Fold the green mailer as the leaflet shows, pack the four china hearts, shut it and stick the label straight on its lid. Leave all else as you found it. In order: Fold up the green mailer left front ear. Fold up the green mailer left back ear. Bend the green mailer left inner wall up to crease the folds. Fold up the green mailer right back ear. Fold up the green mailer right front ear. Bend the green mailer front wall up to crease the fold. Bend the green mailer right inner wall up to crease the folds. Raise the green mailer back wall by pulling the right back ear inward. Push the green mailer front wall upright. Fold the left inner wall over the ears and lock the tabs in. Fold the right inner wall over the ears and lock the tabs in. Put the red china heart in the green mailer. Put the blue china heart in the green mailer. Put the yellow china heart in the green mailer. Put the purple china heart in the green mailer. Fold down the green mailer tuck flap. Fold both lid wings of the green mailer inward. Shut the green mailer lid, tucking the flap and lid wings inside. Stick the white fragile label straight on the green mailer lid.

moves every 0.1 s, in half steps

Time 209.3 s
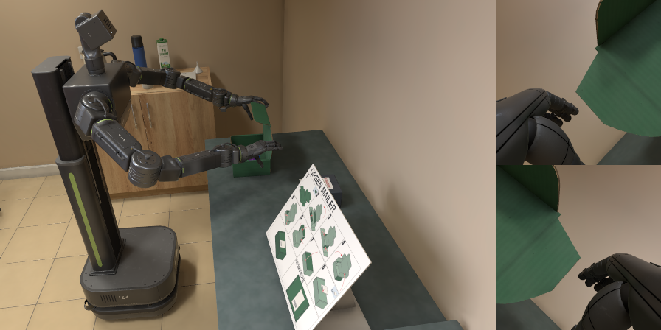C532 R515687567566570527565429526081t512489603i518589604m503590606r490590602l476588586e413658503 L508687668568571483431570517081t513511603i518411604m503411605r489410602l477413586e398659716

R488502526 L494500475
R485500518e505492502 L489500482
R483500514e504496502 L485500484
R482500511 L483500488
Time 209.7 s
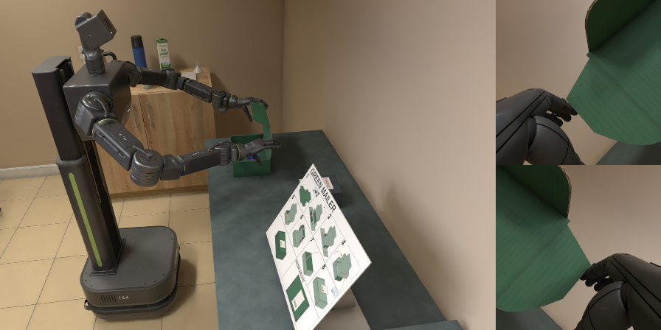C532 R513688570566570527565429526081t512489603i516589604m503590606r490590602l476588586e414657504 L507687664568571483431570517081t513511603i517411604m503411605r489410602l477413586e398659716

R480500511 L482502487
R478502510 L479502488501502498500
R471502511 L471502487
R460504511 L461504485i503499500
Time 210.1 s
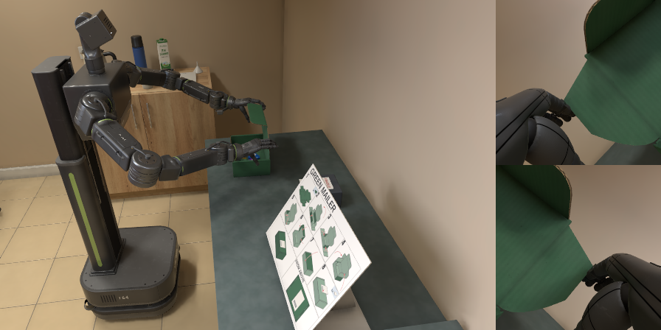C532 R510688571566570527566429525081t512489603i513589604m503590606r490590602l476588586e412658503 L504688663569571483431571516081t513511603i514412604m503411605r489410602l477413586e396660717

R450504515497498501500i505500500 L452504480
R445504519496496500500 L450504475504504502500i504498500
R446504526493494501500i506501500 L453504468507506503500i505498500
R450506532488492501500i506501500 L456506462510508502500i505499500
